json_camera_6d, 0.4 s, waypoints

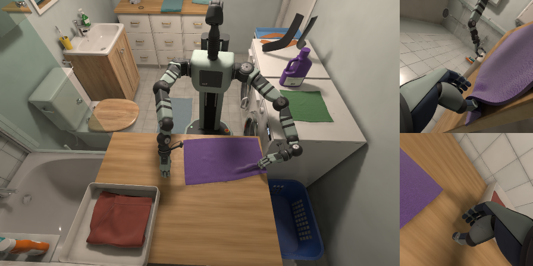R -169 204 1023, -1 53 85, -3 85 -53, 35, tips 13 16 105, 17 63 105, 3 64 105, -11 64 102. L 348 180 1061, -60 62 51, 73 15 67, 30, tips 12 -18 104, 17 -61 105, 3 -61 105, -11 -62 102. Base. Camera 1821, 0 -58 -81
{"right": {"position": [-0.169, 0.204, 1.023], "rotation": [1.000, 0.028, -0.010, -0.029, 0.847, -0.530], "gripper": 0.035, "thumb": [0.013, 0.016, 0.105], "index": [0.017, 0.063, 0.105], "middle": [0.003, 0.064, 0.105], "ring": [-0.011, 0.064, 0.102]}, "left": {"position": [0.348, 0.180, 1.061], "rotation": [-0.339, -0.768, 0.543, 0.727, 0.152, 0.669], "gripper": 0.030, "thumb": [0.012, -0.018, 0.104], "index": [0.017, -0.061, 0.105], "middle": [0.003, -0.061, 0.105], "ring": [-0.011, -0.062, 0.102]}, "base": [0.000, 0.000, 0.000]}

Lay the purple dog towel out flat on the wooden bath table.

{"right": {"position": [-0.169, 0.204, 1.023], "rotation": [1.000, 0.028, -0.010, -0.029, 0.848, -0.530], "gripper": 0.035, "thumb": [0.012, 0.015, 0.105], "index": [0.017, 0.064, 0.105], "middle": [0.003, 0.064, 0.105], "ring": [-0.010, 0.063, 0.102]}, "left": {"position": [0.379, 0.174, 1.060], "rotation": [-0.339, -0.768, 0.543, 0.739, 0.139, 0.659], "gripper": 0.030, "thumb": [0.012, -0.017, 0.104], "index": [0.018, -0.060, 0.105], "middle": [0.003, -0.061, 0.105], "ring": [-0.011, -0.061, 0.102]}, "base": [0.000, 0.000, 0.000]}
